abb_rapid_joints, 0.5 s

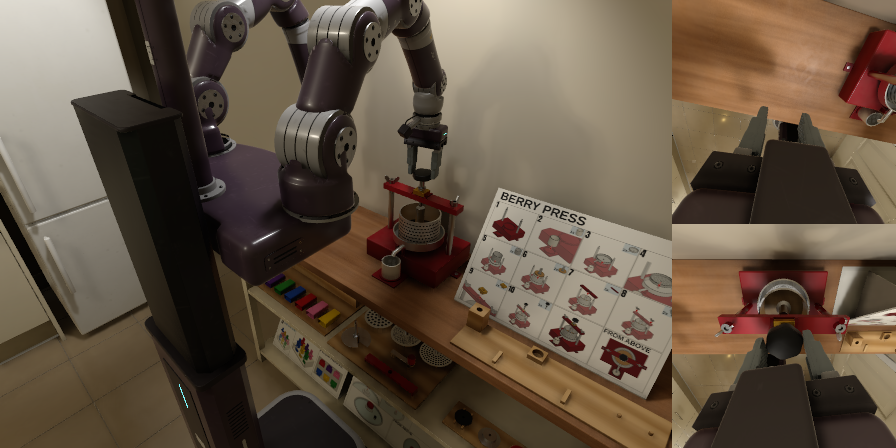R joints -12 34 28 78 0 39 1, 501 -95 1079, 1 0 -100, 19 -98 0, 53. L joints 3 33 23 106 0 17 0, 417 209 1033, 1 0 -100, 6 -100 0, 45. Torso joints 888. Base. Camera -337 -653 1539, 58 62 -53, 71 -70 -4
T_ROB_R: MoveAbsJ [-12.0,34.1,27.6,78.2,0.1,39.5,0.8], vmax, fine, tool0;
T_ROB_R: g_MoveTo 52.5;
T_ROB_L: MoveAbsJ [3.2,33.0,22.8,106.4,-0.4,17.1,0.5], vmax, fine, tool0;
T_ROB_L: g_MoveTo 45.0;
Set_torso [887.8];
Set_base [0.0,0.0,0.0];

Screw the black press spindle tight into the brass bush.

T_ROB_R: MoveAbsJ [-11.9,34.6,27.5,77.9,0.4,39.6,69.0], vmax, fine, tool0;
T_ROB_R: g_MoveTo 51.2;
T_ROB_L: MoveAbsJ [3.2,33.1,22.7,106.3,-0.4,17.1,0.4], vmax, fine, tool0;
Set_base [0.2,0.1,0.0];
